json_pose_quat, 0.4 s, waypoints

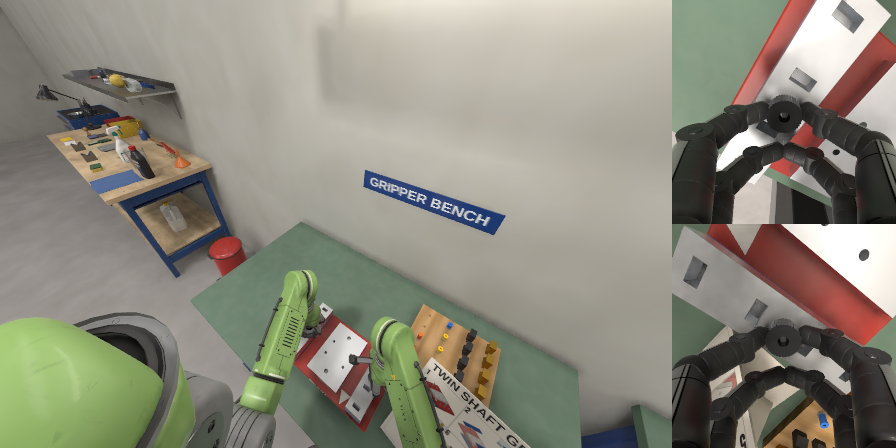R 355 -18 139, 0 0 -100, 95 31 0, 21, tips 18 -19 146, 18 19 147, -18 5 142, -18 -5 142. L 412 231 140, 0 0 -100, 23 -97 0, 21, tips 19 19 147, 18 -19 147, -18 -6 142, -18 6 142. Base. Camera 113 29 896, 72 25 -64, 33 -94 0
{"right": {"position": [0.355, -0.018, 0.139], "rotation": [0.002, 0.589, 0.808, 0.000], "gripper": 0.021, "thumb": [0.018, -0.019, 0.146], "index": [0.018, 0.019, 0.147], "middle": [-0.018, 0.005, 0.142], "ring": [-0.018, -0.005, 0.142]}, "left": {"position": [0.412, 0.231, 0.140], "rotation": [0.001, 0.993, 0.118, -0.001], "gripper": 0.021, "thumb": [0.019, 0.019, 0.147], "index": [0.018, -0.019, 0.147], "middle": [-0.018, -0.006, 0.142], "ring": [-0.018, 0.006, 0.142]}, "base": [0.000, 0.000, 0.000]}

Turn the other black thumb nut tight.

{"right": {"position": [0.344, -0.019, 0.139], "rotation": [-0.001, 0.805, 0.593, 0.000], "gripper": 0.006, "thumb": [0.018, 0.002, 0.138], "index": [0.017, -0.012, 0.131], "middle": [-0.018, -0.010, 0.134], "ring": [-0.018, 0.010, 0.134]}, "left": {"position": [0.412, 0.242, 0.141], "rotation": [0.001, 0.983, -0.184, 0.000], "gripper": 0.006, "thumb": [0.018, 0.002, 0.140], "index": [0.019, 0.002, 0.139], "middle": [-0.018, 0.001, 0.139], "ring": [-0.018, -0.001, 0.139]}}
